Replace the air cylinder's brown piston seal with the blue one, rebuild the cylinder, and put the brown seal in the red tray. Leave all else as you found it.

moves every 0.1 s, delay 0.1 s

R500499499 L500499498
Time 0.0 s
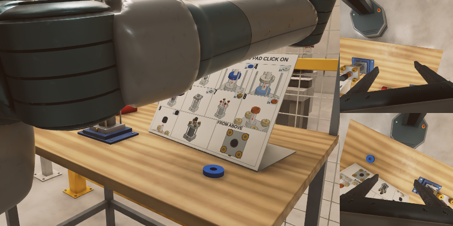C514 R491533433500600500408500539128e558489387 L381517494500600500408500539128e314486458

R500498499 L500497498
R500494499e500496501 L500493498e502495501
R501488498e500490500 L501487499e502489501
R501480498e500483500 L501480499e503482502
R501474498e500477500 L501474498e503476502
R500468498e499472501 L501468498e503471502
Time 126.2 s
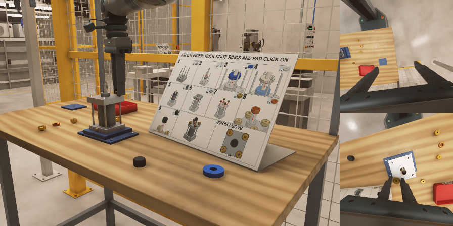C514 R459542479500600500482500598030e493469401 L340464587500600500421500562128e265434570

R499500499500574500500
R499500499500575500500e499506502
R499499499500575500500
R500499499500575500500
R500499499500574500500
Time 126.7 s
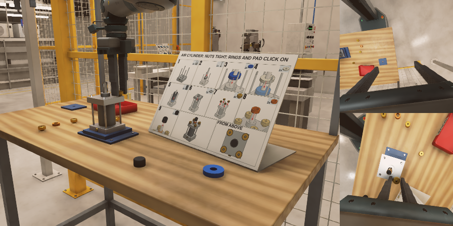C514 R459542479500600500573500568030e492472400 L340464587500600500421500562128e265434570

R500499499500574500500
R499499499500574500500
R499499499500574499500e499506501
R499500499500575499500
R500499499500575499500
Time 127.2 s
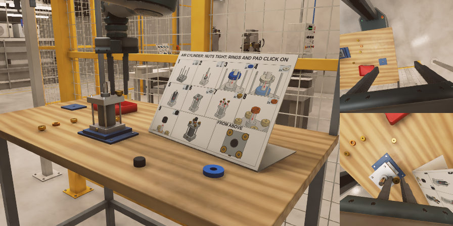C514 R459542479500600500599500486030e492475400 L340464587500600500421500562128e265434570

R500499499500575500500
R500499499500574500500
R500500499500574500500e498507502
R499500499500574500500
R499499499500574499500
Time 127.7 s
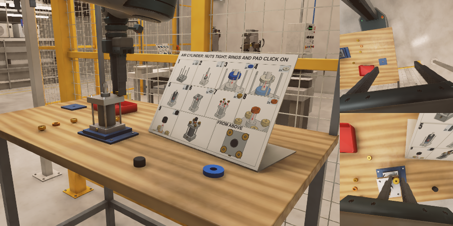C514 R459542479500600500541500409030e491478400 L340464587500600500421500562128e265434570

R499499499500575500500
R499499499500575500500
R500499499500571500500e498507502
R500500499500552500500
R500499499500530500500
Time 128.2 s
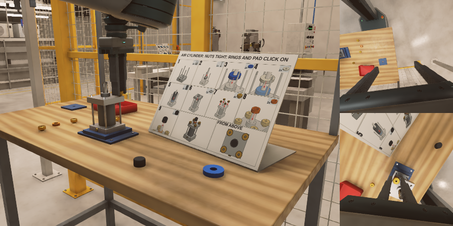C514 R459542479500600500447500415030e490481400 L340464587500600500421500562128e265434570

hold
hold
hold
hold
R500499499500478500470
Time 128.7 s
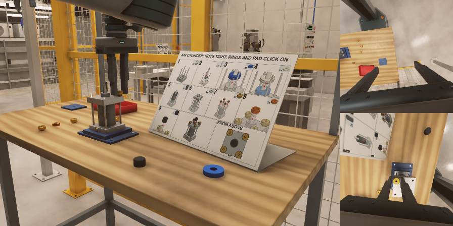C514 R459542479500600500433500426030e490481400 L340464587500600500421500562128e265434570

R500499499500456500500
R500499499500437500500
R499500499500429500500
R499500499500427500500e502491503
R499499499500426500500
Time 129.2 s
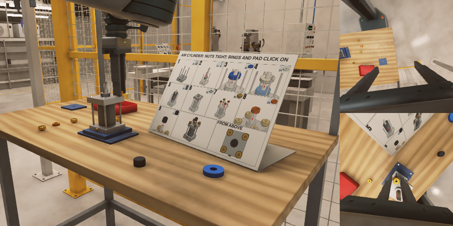C514 R459542479500600500500500400024e491479400 L340464587500600500421500562128e266434570

R499499499501426500500
R499499498501425500500
R499499498501425500500
R499499498500425500500e502491502
R500499498500426500500
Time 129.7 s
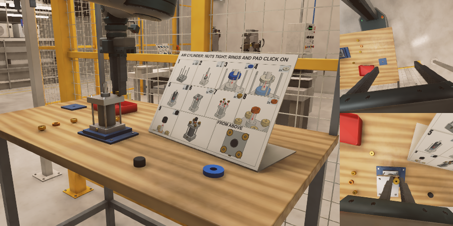C514 R459542479500600500584500446024e492476400 L340464587500600500421500562128e265434570

R500499498500426500500
R500499498500426500500
R500499498500425500500
R500499498500425500500
R500499498500425500500e501492503
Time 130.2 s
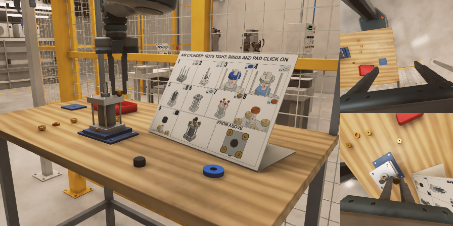C514 R459542479500600500591500542024e492473400 L340464587500600500421500562128e265434570

R501499498500426500500
R501499498500426500500
R501499498500426500500
R501499498500425500500
R501499498500425500500e501492502
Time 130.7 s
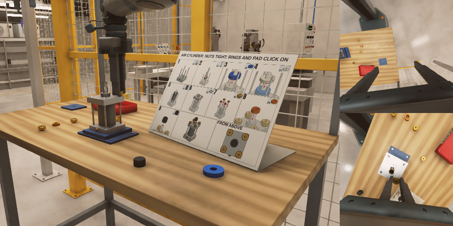C514 R459542479500600501514499599024e493470400 L340464587500600500421500562128e266434570

R501499499500425500500
R501499499500426500500
R501499499500426500500
R501499499500426500500
R501499499500426500500e501492503
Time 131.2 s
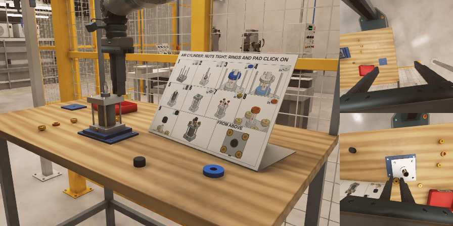C514 R459542479500600500424500565024e493468401 L340464587500600500421500562128e266434570

R501499499500426500500
R501499499500433500515
R500499499500470500506
R499500499500513500500
R499499499500548500500
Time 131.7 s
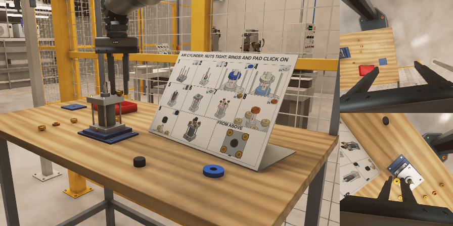C514 R459542479500600500400500506030e493466401 L340464587500600500421500562128e266434570

R499499499500566500500
R499499499500572500500e499505502
R500499499500574500500
R500499500500574500500
R500499499500574500500
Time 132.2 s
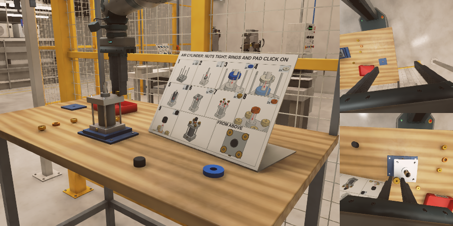C514 R459542479500600500445500583030e493468401 L340464587500600500421500562128e266434570

R499499499500575500500
R499500499500575500500e499505502
R499499499500575500500
R499499499500574500500
R500499499500574500500
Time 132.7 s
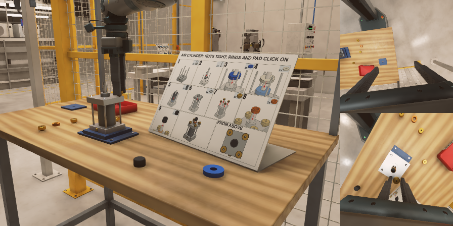C514 R459541479500600500549500587030e493470400 L340464587500600500421500562128e266434570

R500500499500574500500
R500500499500574500500
R499499499500575500500e499505501
R499499499500575500500
R500499499500575499500
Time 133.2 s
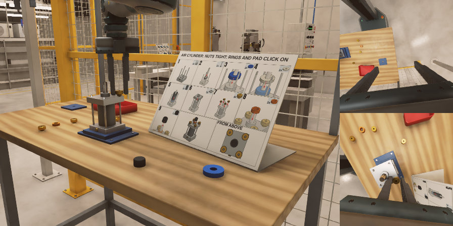C514 R459542479500600500599500515030e492473400 L340464587500600500421500562128e265434570

R500499499500574499500
R500500499500574499500
R499499499500574500500
R499500499500574500500e499507500
R499499499500575500500
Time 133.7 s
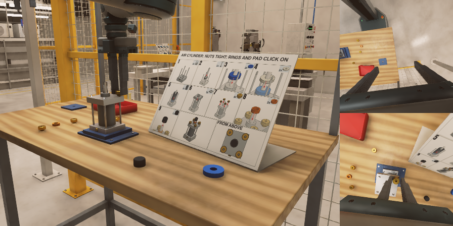C514 R459542479500600500566500425030e491476400 L340464587500600500421500562128e265434570

R500500499500575500500
R500499499500575500500
R500499499500574500500
R499499499500574500500e498508502
R499499499500571500500
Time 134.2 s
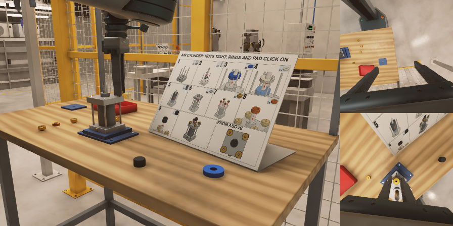C514 R459542479500600500473500404030e491480400 L340464587500600500421500562128e265434570

R499499499500552500500
R500499499500531500500
hold
hold
hold
